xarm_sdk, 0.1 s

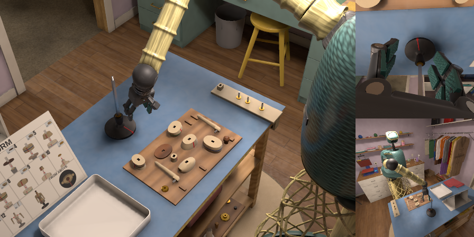R 732 -273 169, 22 -21 -95, 80 59 5, 70. Base. Camera 445 940 1400, 8 -69 -72, -100 -9 -2
arm.set_servo_cartesian([731.7, -273.2, 169.0, 177.1, 17.5, 125.5])
arm.set_gripper_position(528)
base.move(0.0, 0.0, 0.0)

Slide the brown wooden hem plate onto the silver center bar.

arm.set_servo_cartesian([721.2, -266.9, 160.3, 177.0, 10.7, 118.2])
